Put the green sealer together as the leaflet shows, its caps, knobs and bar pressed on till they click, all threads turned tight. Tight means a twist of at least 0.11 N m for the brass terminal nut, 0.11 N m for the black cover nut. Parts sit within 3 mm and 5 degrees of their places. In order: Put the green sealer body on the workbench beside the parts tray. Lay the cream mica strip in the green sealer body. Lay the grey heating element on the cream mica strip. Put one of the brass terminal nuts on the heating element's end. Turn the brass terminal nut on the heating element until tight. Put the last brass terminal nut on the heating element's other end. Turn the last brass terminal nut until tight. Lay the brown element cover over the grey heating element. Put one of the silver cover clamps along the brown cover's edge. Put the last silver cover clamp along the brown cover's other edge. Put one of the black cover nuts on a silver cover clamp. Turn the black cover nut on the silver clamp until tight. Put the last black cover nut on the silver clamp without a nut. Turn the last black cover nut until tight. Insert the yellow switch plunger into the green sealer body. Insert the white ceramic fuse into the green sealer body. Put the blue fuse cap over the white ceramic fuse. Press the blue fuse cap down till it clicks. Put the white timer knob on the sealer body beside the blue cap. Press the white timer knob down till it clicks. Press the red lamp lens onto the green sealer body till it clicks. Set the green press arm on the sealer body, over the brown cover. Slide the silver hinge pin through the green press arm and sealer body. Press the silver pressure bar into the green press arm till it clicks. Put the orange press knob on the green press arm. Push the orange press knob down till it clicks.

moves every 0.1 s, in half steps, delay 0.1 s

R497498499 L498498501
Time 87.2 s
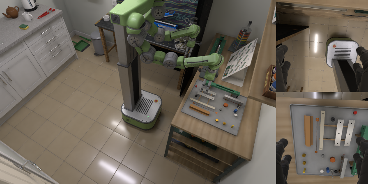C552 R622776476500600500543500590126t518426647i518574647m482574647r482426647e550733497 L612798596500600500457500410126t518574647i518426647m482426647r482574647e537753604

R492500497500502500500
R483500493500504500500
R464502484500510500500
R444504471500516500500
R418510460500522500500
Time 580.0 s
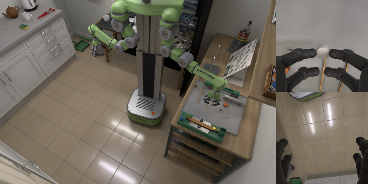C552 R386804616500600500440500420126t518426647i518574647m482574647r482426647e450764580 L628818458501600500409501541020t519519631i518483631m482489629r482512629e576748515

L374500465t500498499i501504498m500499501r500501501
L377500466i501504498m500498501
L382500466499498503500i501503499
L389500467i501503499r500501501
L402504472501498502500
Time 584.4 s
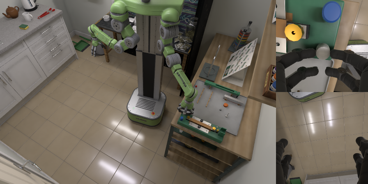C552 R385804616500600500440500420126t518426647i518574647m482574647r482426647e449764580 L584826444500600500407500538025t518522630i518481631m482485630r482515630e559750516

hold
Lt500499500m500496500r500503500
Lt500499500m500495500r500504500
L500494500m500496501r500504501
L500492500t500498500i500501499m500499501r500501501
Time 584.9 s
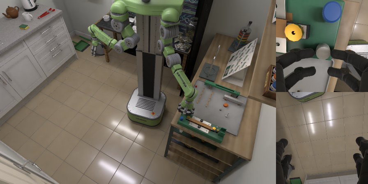C552 R385804616500600500440500420126t518426647i518574647m482574647r482426647e449764580 L584825444500600500407500538027t518522630i518479631m482480630r482520630e559750516

L501492502
hold
L501496502i500501500
Lt500499500m500501500r500499500
Lm500502499r500498499
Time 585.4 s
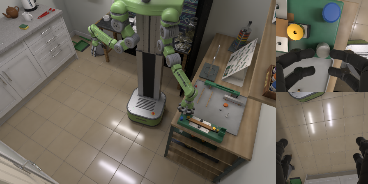C552 R385804616500600500440500420126t518426647i518574647m482574647r482426647e449764580 L584824444500600500407500538023t518520630i518480630m482481631r482519631e559749516

Lt500492496i500511494m500512494r500488494
Lt500497500i500503500m500503500r500498500
Lt500494497i500510496m500509496r500491496
Lt500488494i500517491m500513493r500487493
Lt500488493i500517490r500486492
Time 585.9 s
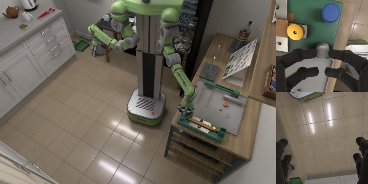C552 R385804616500600500440500420126t518426647i518574647m482574647r482426647e449764580 L584824444500600500407500538018t518518631i518484629m482493625r482507625e559749516

L500502500t500483488i500524483m500516489r500484489
L501504502t501484489i500522485m500512493r500489493
L501512502t501483490i500523487m500512494r500489495
L501522502t501483491m500511495
L503534501m500512494
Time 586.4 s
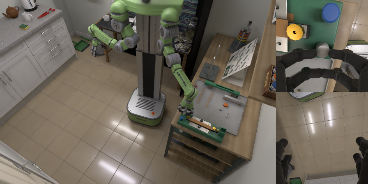C552 R385805617500600500440500420126t518426647i518574647m482574647r482426647e449764580 L584825444500600498407500538018t519517630i518483629m482494626r482506626e559749516

L503544501t500484492i500522489m500510494r500490494
L503548501t500486494i500519491m500508495r500493496
L503548501t500488496i500516494m500505497r500495497
L503538501t500488497i500515495r500496498
L501522502i500516495r500495497
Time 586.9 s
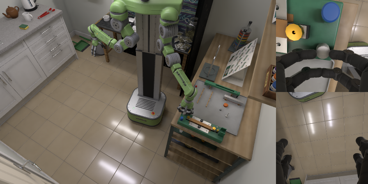C552 R385805617500600499440500420126t518426647i518574647m482574647r482426647e450764580 L584825444499600496408501538019t519519628i518484627m482494626r482506626e560750516

L501508502t500486497i500517495m500506496r500494496
L501496502t500488497i500515495r500494497
L500492500t500495498i500507498m500503499r500497499
L500494500t500499498i500502498m500502500r500498500
Lt500500497i500500498m500501500r500499500
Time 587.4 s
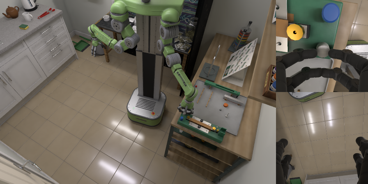C552 R385804616500600500440500420126t518426647i518574647m482574647r482426647e449764580 L584824444500600500407500538017t519518630i518485629m482494627r482506627e559749516

Lt500501498i500499498m500500499r500500499
L501498502t500504499i500495500m500494500r500506500
Lt500506502i500492502m500487502r500513502
Lt500503502i500494502m500487503r500513503
Li500497502r500510503
